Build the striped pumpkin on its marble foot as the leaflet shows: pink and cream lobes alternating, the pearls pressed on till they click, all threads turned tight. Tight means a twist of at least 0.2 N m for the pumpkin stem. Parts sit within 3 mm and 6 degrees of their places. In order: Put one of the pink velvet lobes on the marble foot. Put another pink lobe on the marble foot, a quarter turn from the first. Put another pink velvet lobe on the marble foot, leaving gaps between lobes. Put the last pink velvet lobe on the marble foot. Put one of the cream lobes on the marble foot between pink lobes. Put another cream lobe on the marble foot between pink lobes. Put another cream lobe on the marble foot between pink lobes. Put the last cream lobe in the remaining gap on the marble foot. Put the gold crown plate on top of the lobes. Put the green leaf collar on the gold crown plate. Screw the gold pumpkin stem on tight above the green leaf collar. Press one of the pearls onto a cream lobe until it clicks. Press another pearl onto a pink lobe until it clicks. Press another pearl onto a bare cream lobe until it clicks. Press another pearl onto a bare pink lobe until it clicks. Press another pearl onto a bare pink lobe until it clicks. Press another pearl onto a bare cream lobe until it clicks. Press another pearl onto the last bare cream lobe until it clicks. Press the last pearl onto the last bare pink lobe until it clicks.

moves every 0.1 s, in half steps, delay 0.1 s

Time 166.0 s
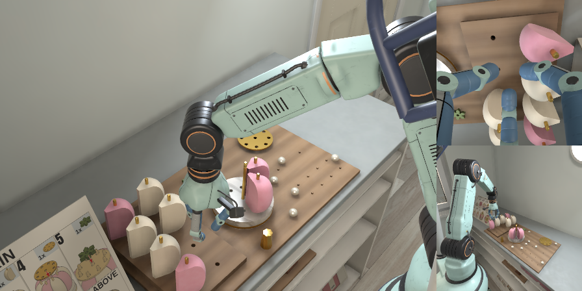C540 R495701420501600500403501476027t500479647i519511646m482511646e572598414

R472512459
R487518482498496501500
R496514493
hold
hold
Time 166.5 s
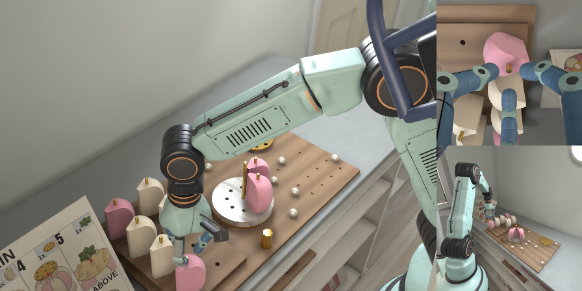C540 R488704409500600500405500469027t500479647i519511646m482511646e565601412

R499500502
hold
hold
R499518502t500505500i496498500m503498500
R498534501
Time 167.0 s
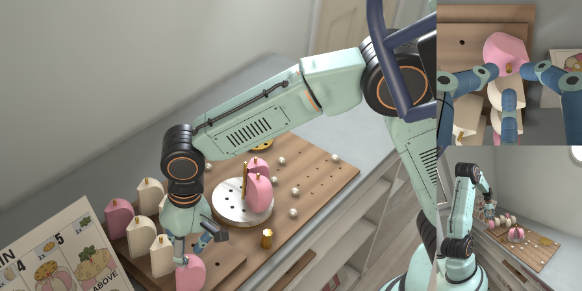C540 R488706410500600499405500469026t500480647i518510646m482510646e565602412

R498532501t500505500i496498500m503498500
R500520500t500505500i496498500m504498500
R502510501t500505500i496498500
Rt500505500i496498500m504498500
Rt500505500i496498500m504498500
